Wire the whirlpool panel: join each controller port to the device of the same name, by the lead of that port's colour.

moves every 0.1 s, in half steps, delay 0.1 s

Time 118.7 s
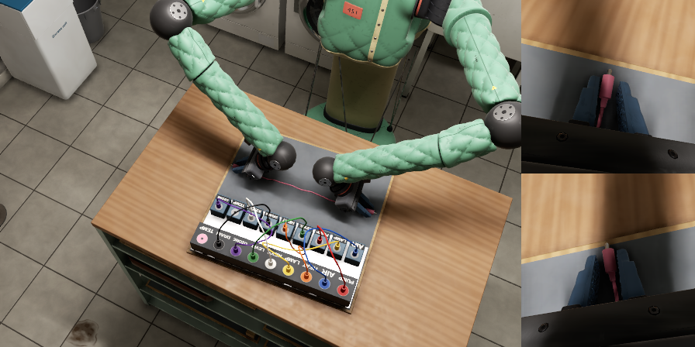C560 R475883480435571526538500593022e437769536 L580883437566571475464500407021e650774446

hold
R499504504500500500479 L503502500500500500479
hold
hold
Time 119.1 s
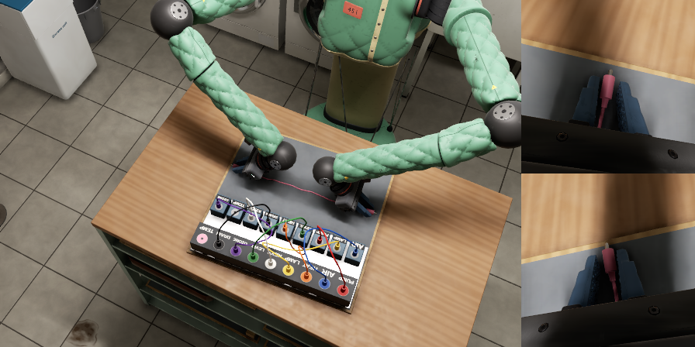C560 R475883480434571526538501593022e437769536 L580883438566571474464500407021e650774446

hold
R497504500500500500500
hold
hold
R497482500499500499500 L501484501
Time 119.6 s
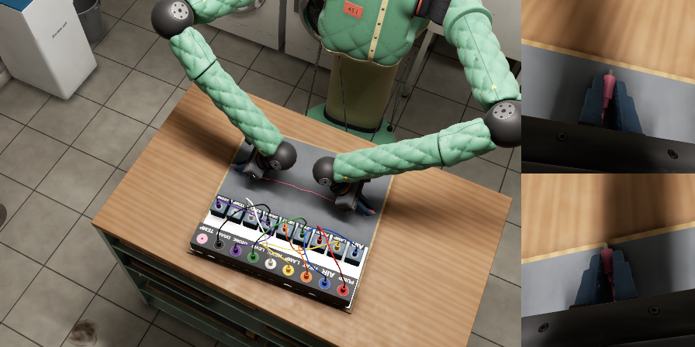C560 R475883481434571527538500593012e437769535 L580883438566571474464500407012e650775446

R497458500497500497500 L497464503500498503500
R500426500495500493500 L488438508498494509500
R501406501494500486500 L476424514495490514500
R498394496491500478500 L464420516494486524500
